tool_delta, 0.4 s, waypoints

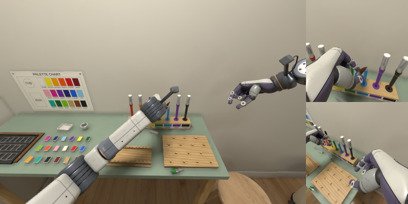R 340 295 442, -57 79 -25, -29 8 95, 13, tips 15 27 125, 15 67 126, 6 43 74, -10 40 66, -21 39 59. L 64 380 540, 52 74 44, 46 19 -87, 2, tips 16 -34 124, 16 -58 126, 6 -45 65, -10 -42 58, -22 -41 52. Base. Camera 557, 0 55 84, 100 0 0

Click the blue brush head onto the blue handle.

R500500500500500500501t500500500i500500500m500500500r500500500l500500500 L525480510505524477498t501492498i501509497m500501500r500500500l500500500 B500500500
